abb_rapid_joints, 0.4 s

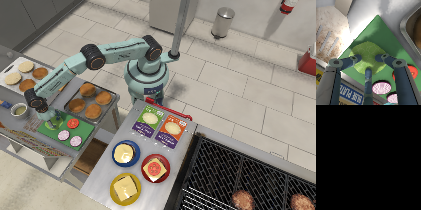R joints 75 65 48 4 66 -137, 171 -665 17, -1 0 -100, 49 87 -1, 38, tips 0 -27 147, 23 13 147, -23 13 146. Torso joints 317. Base. Camera 901 -339 1121, -49 23 -84, 35 93 5
MoveAbsJ [74.8,64.8,48.0,4.1,66.1,-136.9], vmax, fine, tool0;
g_MoveTo 37.7;
Set_thumb [0.0,-27.3,146.7];
Set_index [23.2,13.3,146.5];
Set_middle [-22.9,13.2,146.4];
Set_torso [317.4];
Set_base [0.0,0.0,0.0];

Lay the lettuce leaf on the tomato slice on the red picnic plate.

MoveAbsJ [74.8,65.1,47.9,4.1,66.0,-136.8], vmax, fine, tool0;
g_MoveTo 32.8;
Set_thumb [0.0,-22.4,146.8];
Set_index [19.2,11.2,146.5];
Set_middle [-18.9,11.2,146.3];
Set_base [0.1,0.1,0.0];
